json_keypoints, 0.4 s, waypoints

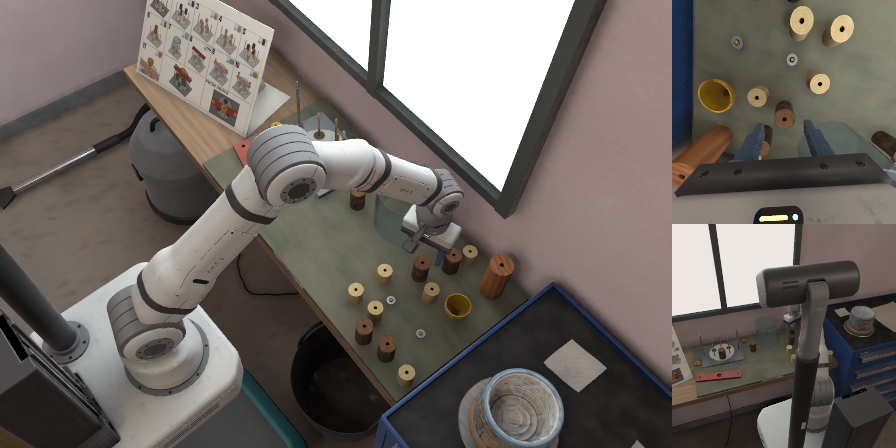R 608 -168 114, 0 0 -100, -29 96 0, 55. Base. Camera 8 -555 1285, 36 41 -84, 75 -66 0
{"arm": {"points": [609.0, -167.6, 234.4, 619.5, -204.0, 114.4, 597.3, -131.8, 114.4]}, "base": [0.0, 0.0, 0.000]}

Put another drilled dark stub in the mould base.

{"arm": {"points": [608.2, -167.3, 181.7, 619.4, -202.8, 61.6, 597.2, -130.7, 61.9]}}
